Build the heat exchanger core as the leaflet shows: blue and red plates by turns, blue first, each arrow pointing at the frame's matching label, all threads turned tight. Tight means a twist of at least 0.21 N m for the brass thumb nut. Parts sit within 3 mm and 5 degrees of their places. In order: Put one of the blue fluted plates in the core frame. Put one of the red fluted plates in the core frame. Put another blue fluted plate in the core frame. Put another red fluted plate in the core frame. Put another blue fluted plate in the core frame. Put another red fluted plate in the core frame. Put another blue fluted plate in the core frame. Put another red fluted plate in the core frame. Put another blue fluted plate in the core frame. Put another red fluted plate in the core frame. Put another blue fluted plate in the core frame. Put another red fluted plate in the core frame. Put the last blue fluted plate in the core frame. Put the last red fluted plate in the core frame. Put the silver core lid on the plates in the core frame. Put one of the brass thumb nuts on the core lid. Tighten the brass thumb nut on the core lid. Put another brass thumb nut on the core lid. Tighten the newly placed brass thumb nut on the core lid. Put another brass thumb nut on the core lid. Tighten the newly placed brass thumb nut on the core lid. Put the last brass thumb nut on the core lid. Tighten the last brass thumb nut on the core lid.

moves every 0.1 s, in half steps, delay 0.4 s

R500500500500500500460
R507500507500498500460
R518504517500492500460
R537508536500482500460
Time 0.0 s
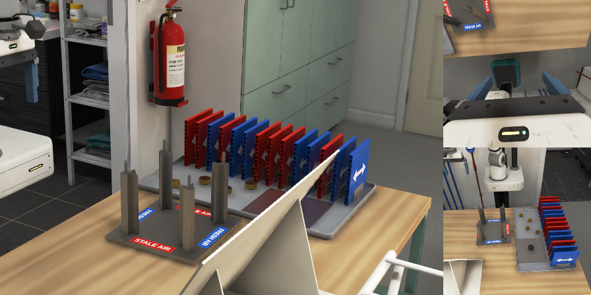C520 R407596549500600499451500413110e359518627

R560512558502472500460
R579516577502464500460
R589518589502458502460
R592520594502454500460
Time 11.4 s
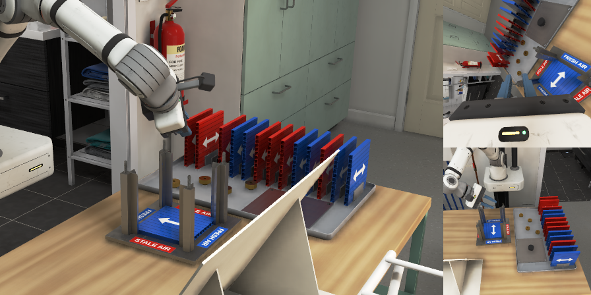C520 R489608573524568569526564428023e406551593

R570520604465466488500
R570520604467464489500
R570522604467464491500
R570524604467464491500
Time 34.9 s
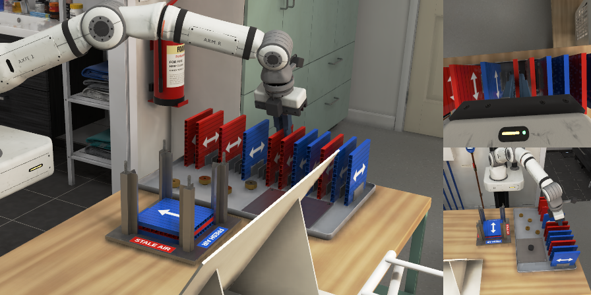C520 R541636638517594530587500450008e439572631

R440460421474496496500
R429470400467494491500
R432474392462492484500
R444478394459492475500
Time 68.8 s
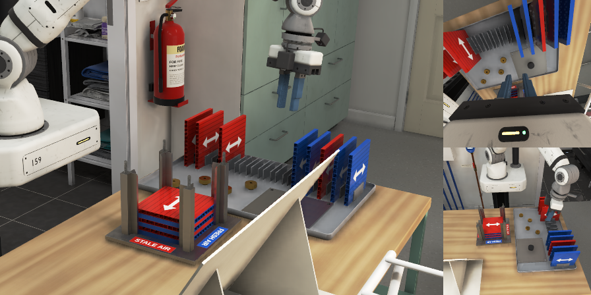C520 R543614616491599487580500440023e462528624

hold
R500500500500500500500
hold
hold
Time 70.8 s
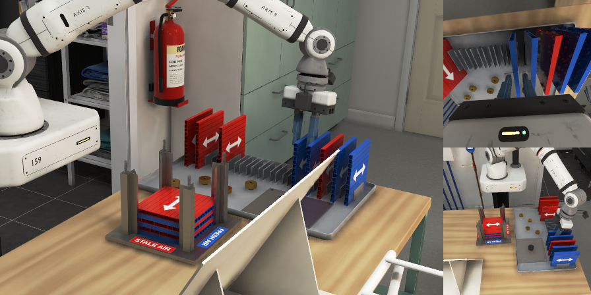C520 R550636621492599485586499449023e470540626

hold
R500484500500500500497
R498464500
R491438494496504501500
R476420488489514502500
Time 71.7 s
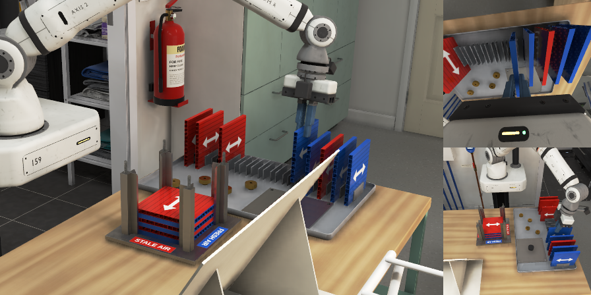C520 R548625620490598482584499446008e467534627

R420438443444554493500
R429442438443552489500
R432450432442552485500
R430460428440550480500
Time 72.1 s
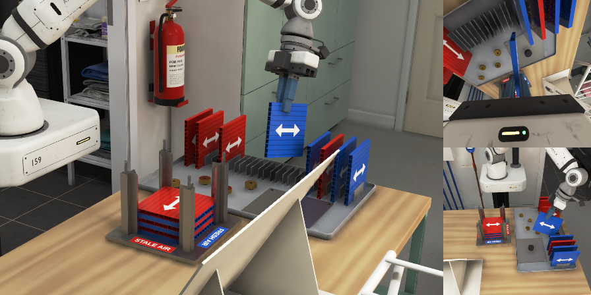C520 R532610610480588457560477424008e458523629

R421474425440550480500
R409490425440548482500
R394508426444546485500
R385522433447542488500
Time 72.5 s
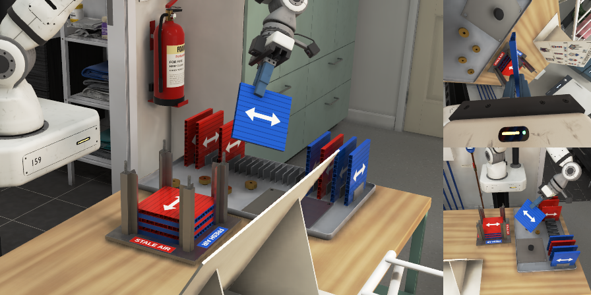C520 R515599595467566433522436426008e453518628

R390528442453538490500
R404528452461532492500
R434526467473522494500
R460520482484512497500
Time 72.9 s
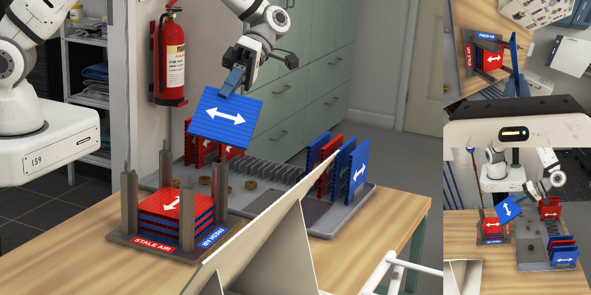C520 R494601580450543425494412453008e451516624

R483512493492504499500
hold
R500502500500500500500
hold
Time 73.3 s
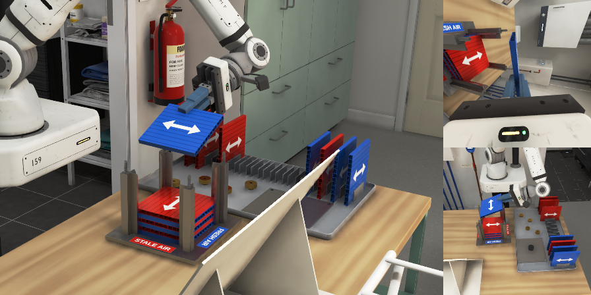C520 R482605574442533426485406470008e453518620

R500502500
R498512500
R498524500
R498536498500500498500
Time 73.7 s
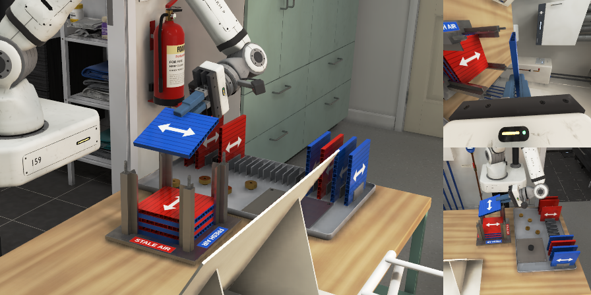C520 R482606574441532426485405471008e454519620

R500542498
R498548500
R498552500
R500558500
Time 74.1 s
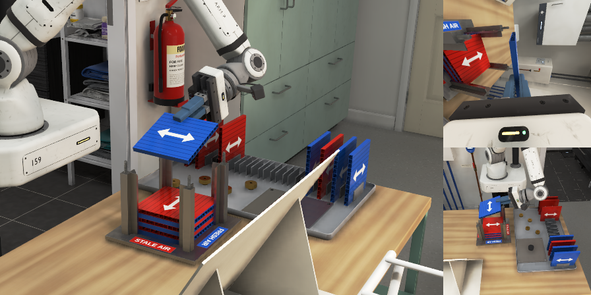C520 R481611573442532426485406471008e456521620

R500562500
R500568500
R498568498
R498554498
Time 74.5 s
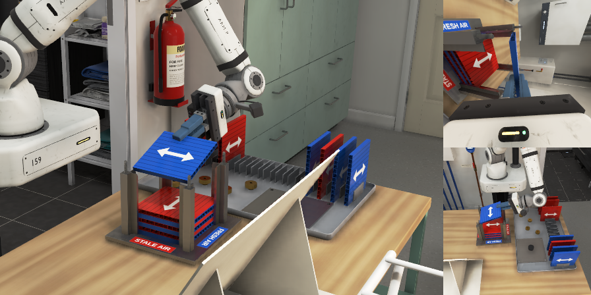C520 R481622573442533426484406471008e461527619

R498536498500500498515
R498516500
R498504500500500500500
hold
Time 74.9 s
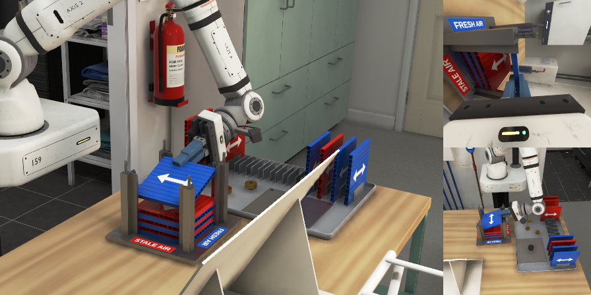C520 R481635573442532426484406471008e468536619

hold
hold
R502512502
R503524507
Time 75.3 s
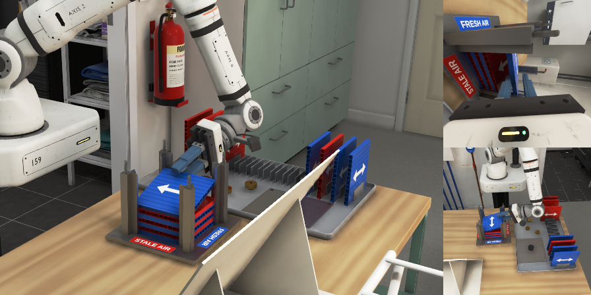C520 R481637573442533426484406471023e469537619

R511524520
R519510535
R521486548502498498500
R522464554506496499500
R523442569512496500500
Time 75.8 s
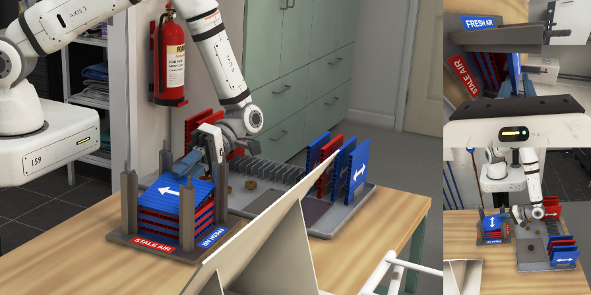C520 R482641575442533426484406471023e471541620

R527428585516494499500
R530428602516492499500
R533436611514492498500
R536452615511494498500
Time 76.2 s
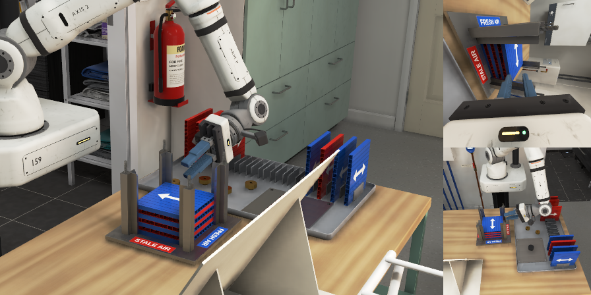C520 R487634586443536426484407467023e468536627

R540466620511496498500
R541482624509496497500
R541492626507496497500
R538502628503498494500
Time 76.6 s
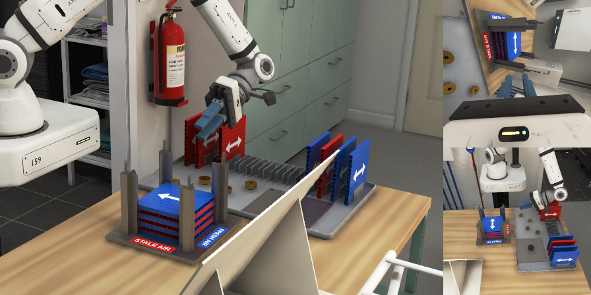C520 R494620612449546427485412455023e461528639

R538506628501500492500
R538512628502500490500
R539520626503500492500
R540538618510492504500
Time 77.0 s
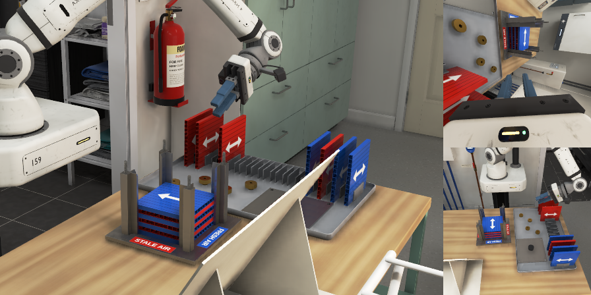C520 R502618635452550428484414451023e461533651

R540556606517480521500
R528572577528466543500
R512578549535456560500
R493574529538450569500
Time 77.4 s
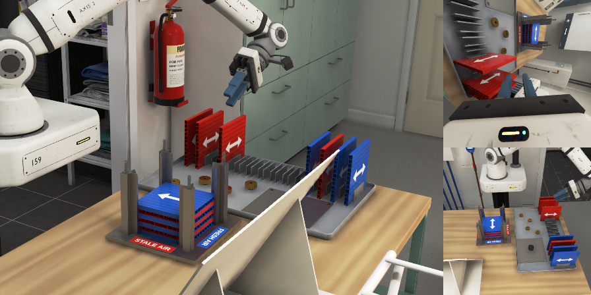C520 R509622661455554429482416448023e464546665

R479568527539448571500
R469560531539448571500
R465556531540450569500
R464548525536456565500
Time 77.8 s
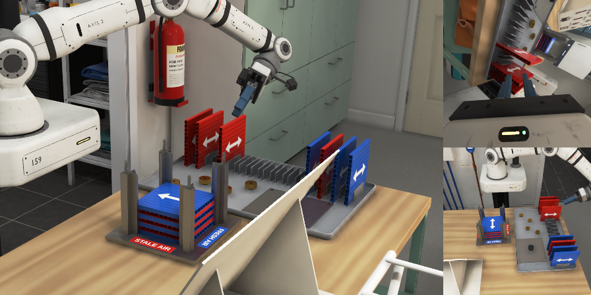C520 R512637673455553428530433432023e467565673

R465540517530462555500
R471528505522474538500
R478516497513484522500
R489506494507492509500
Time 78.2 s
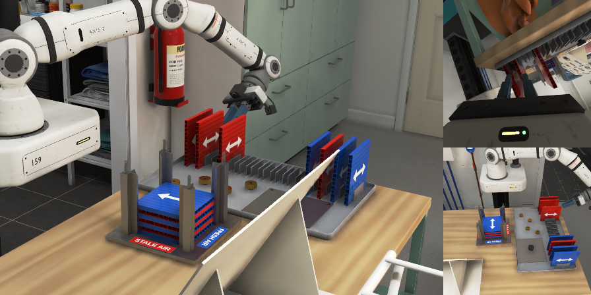C520 R505649680456550426579483442023e465571678

hold
hold
hold
R493502493
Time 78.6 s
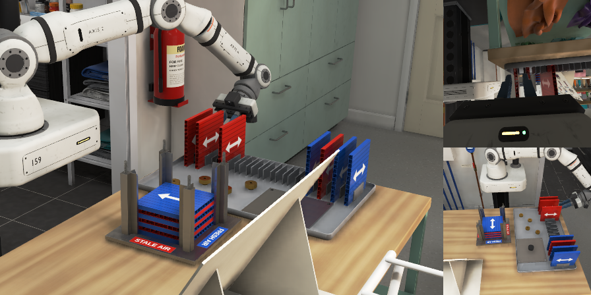C520 R501653680457550425587500450023e464570680

R484502483
R478502470
R475500464
R477500466
R484498475
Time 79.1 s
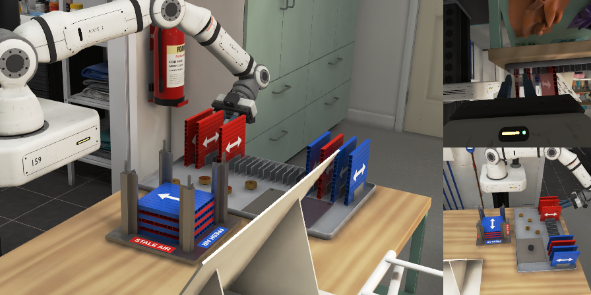C520 R499653678457550425587500450023e464568679

R492498487
hold
hold
R500500500500500498484
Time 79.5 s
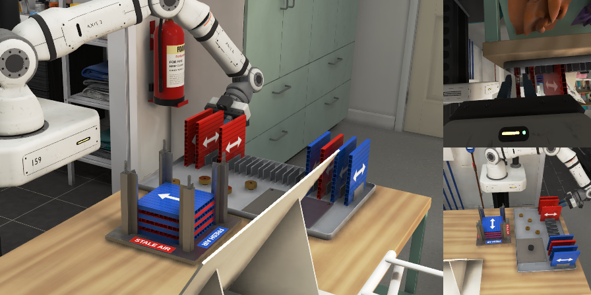C520 R495653672457550425587500450023e463561677

hold
hold
hold
hold
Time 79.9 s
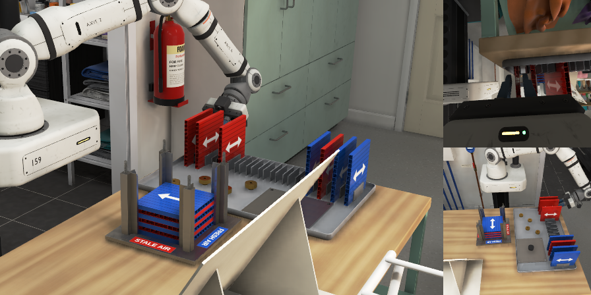C520 R495653671457550425587499450022e463561677

hold
R500500500500500500497
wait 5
R500486500
R500466500
R497438495501500504500
R490418488503500509500
R478400470509500518500
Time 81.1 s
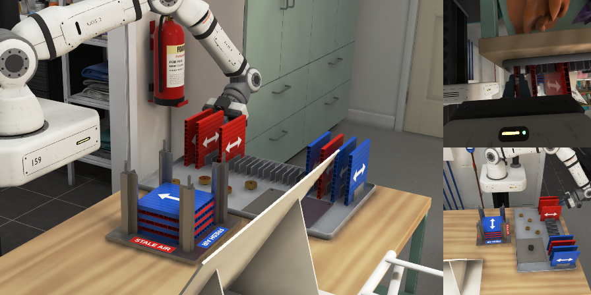C520 R495653671457551425587499450008e463560677

R469394451514498529500
R467398426520496538500
R470412408525494545500
R479432391529492547500
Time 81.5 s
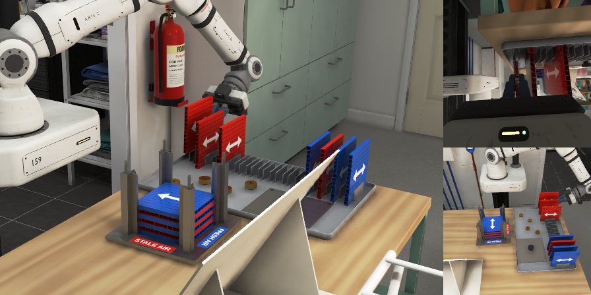C520 R494640669455550426587503450008e460547672

R485450380531490549500
R490464375533490550500
R492470373535492548500
R490476371535492546500
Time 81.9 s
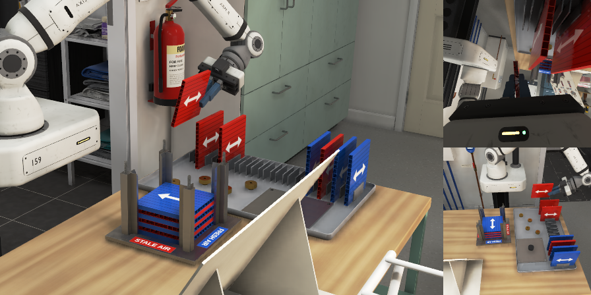C520 R487620653445548432583534457008e456531659

R491480369535490546500
R488484371537490544500
R490486371539492545500
R489488369540492543500
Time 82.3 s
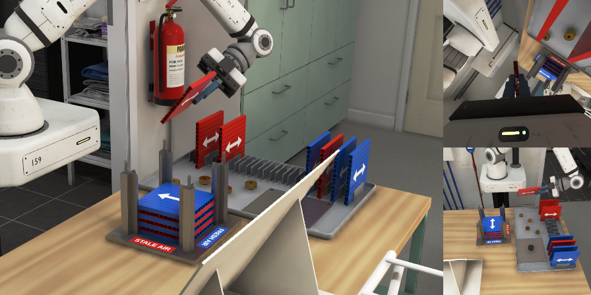C520 R485612624432542440565572477008e458525642

R486490370540492543500
R486494382538492539500
R490498399533494532500
R493504428523496522500
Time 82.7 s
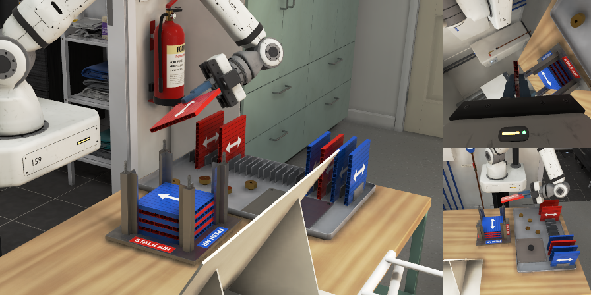C520 R483609601424536445543590500008e460525626

R497508457512498512500
R499506482505498507500
hold
R500500500
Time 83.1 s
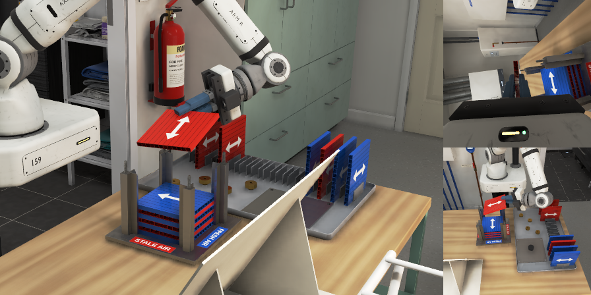C520 R481608578418530451519595525008e461528614

hold
R500502500
R500512500
R498524502498498498500
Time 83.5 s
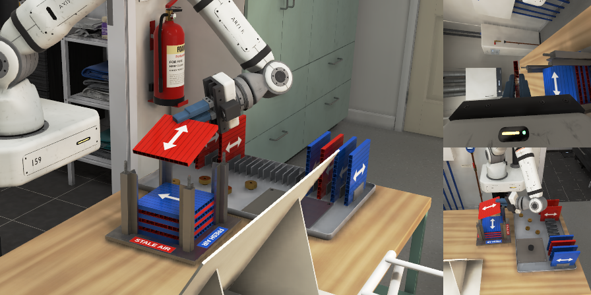C520 R480609574418528451515595529008e462529612

R498538502
R498546502
R498554502
R500558500
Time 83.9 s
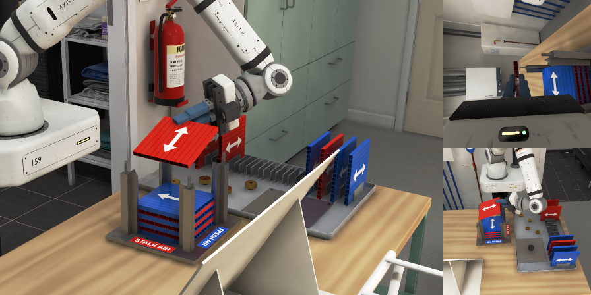C520 R480613574418528450515595528008e463530612

R498566500
R498568498
R498554498
R498536500500500498515
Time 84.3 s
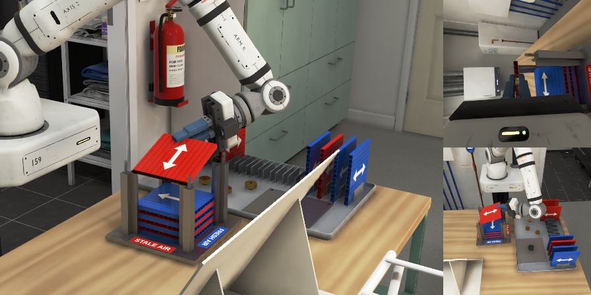C520 R480624574418528450515595528008e467536612

R498518500
hold
hold
hold
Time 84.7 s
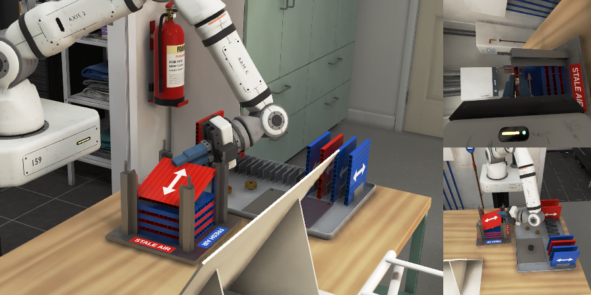C520 R480634574418528450516595528008e472544611

hold
R500512502
R501522504
R509520518
R519510533
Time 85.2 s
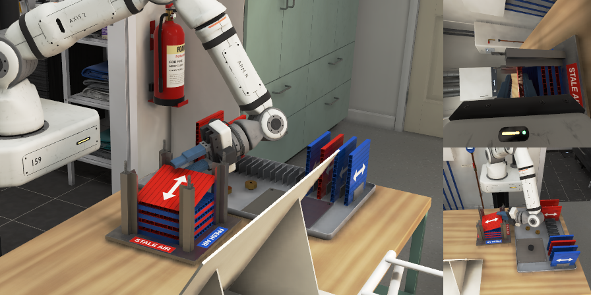C520 R480635574418529450516595528023e472544611

R528500543499502494500
R538492542496506485500
R556484543491512468500
R574480546487518453500
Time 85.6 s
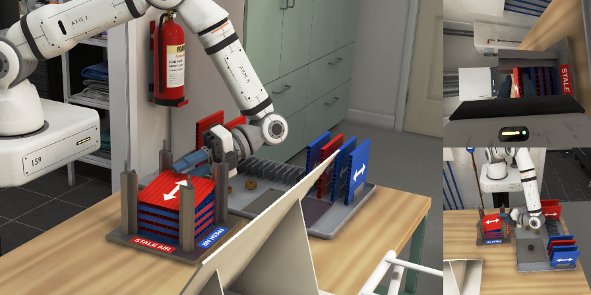C520 R482638578418529450516595528023e474547613

R587476548487524443500
R594476547487528441500
R596478548489530442500
R598478548489532442500
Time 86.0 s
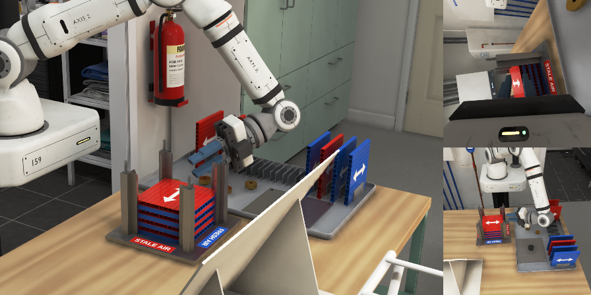C520 R493636587422542454537591521023e473545618

R600476548491534442500
R600476548493536442500
R602478547495538444500
R604478547497540445500
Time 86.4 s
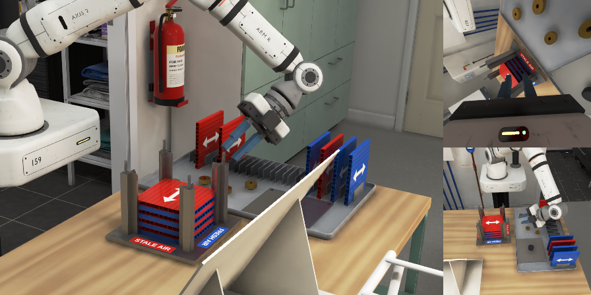C520 R513631597437569464573568502023e471541620

R606480547499540445500
R604482547500540447500
R593492541503536454500
R578502533504532460500
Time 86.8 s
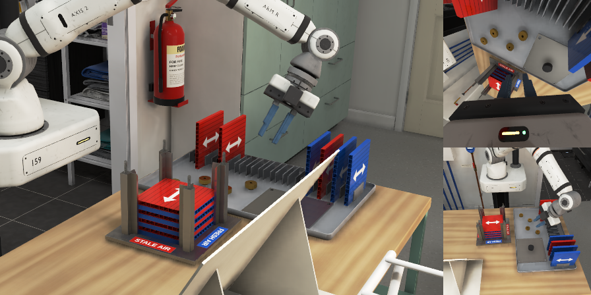C520 R536625608464590476592530474023e470540622

R551514520504522474500
R527518510502510486500
R510516504
hold
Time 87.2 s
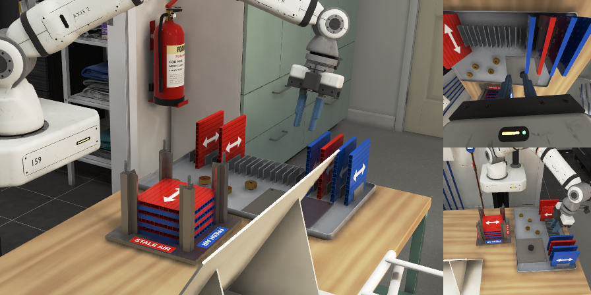C520 R553623616486598483589505454023e471541624

hold
hold
R502510498500500498500
R504522499
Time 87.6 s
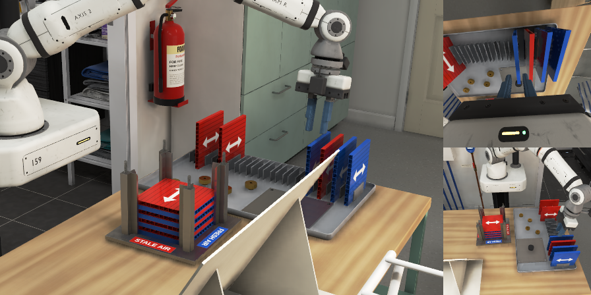C520 R556626617491598485587500450023e472543625

R502536500
R502542500
R500538500
R500528500
hold
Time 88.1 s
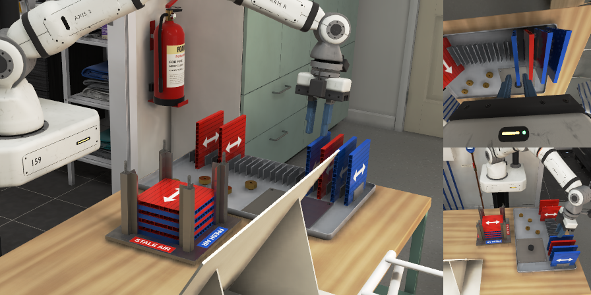C520 R557629617492599485587500450023e473544624

R498506500
R500500500
R500500500500500500484
hold
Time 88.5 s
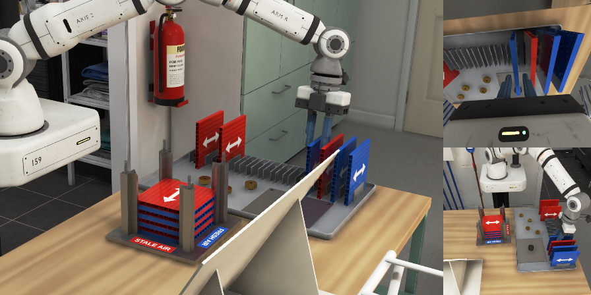C520 R557636617492599485587500450023e474547625

hold
hold
hold
hold
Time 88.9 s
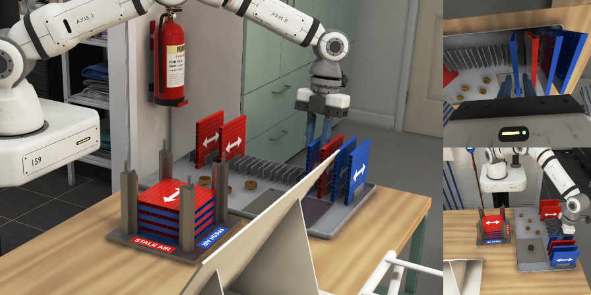C520 R557636617492599485587500450016e474547625

R500498500500500500497
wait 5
R500486500
R498470500
R494446497498498502500
R485430494495490505500
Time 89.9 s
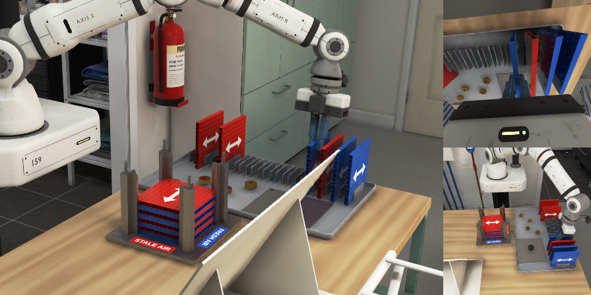C520 R557636617492599485587500450008e474547625

R460426482489472518500
R432432467483454530500
R420442459480444539500
R418446458479442541500
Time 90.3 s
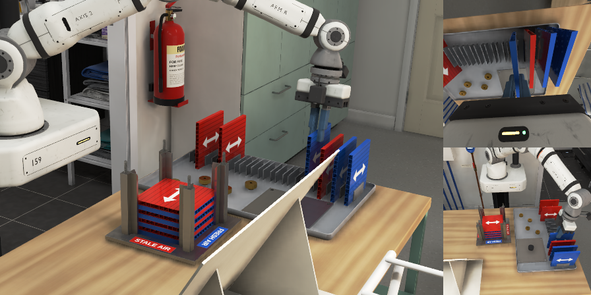C520 R556627617491598483588500452008e472543625

R418452458481444546500
R420454457482446548500
R420454455484448550500
R422454455484448552500
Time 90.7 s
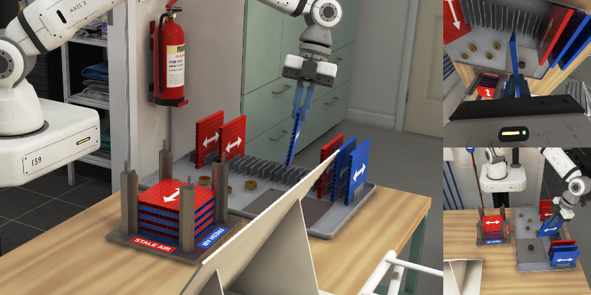C520 R541614609477591465597519485008e466533626

R420458455483450554500
R419466451483452554500
R415480438483454554500
R412494427482456552500
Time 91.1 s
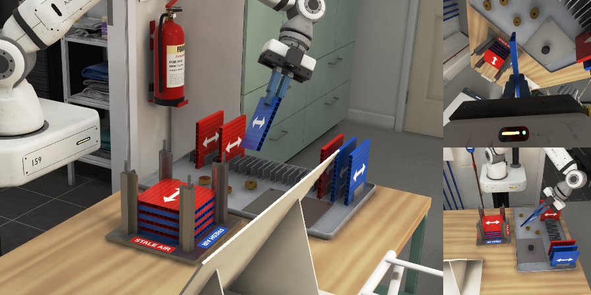C520 R523604599465573441582555519008e459525628

R412512419482458550500
R416526416483462546500
R427534424486468538500
R441534438489476531500
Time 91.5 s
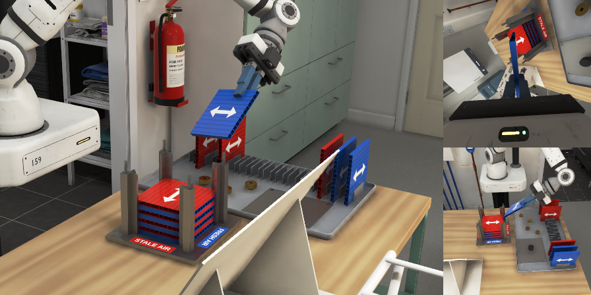C520 R508600588464554424552579531008e452517627

R460528461493484521500
R477522478496490512500
R489512490
hold
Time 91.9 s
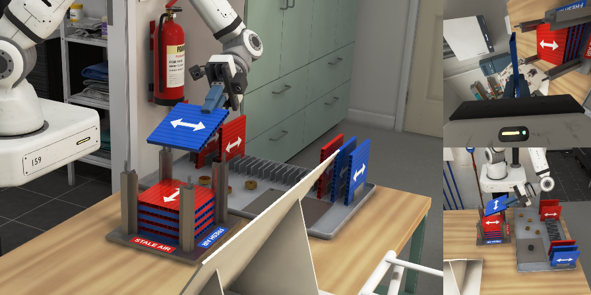C520 R493606572471535411521593530008e450515624

hold
hold
R500512500498500500500
R500524498
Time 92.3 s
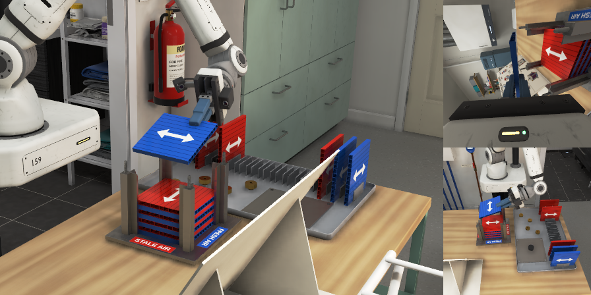C520 R490609569473532409515594529008e450516623

R500536498
R500542498498502498500
R500548500
R500554500
R500560500
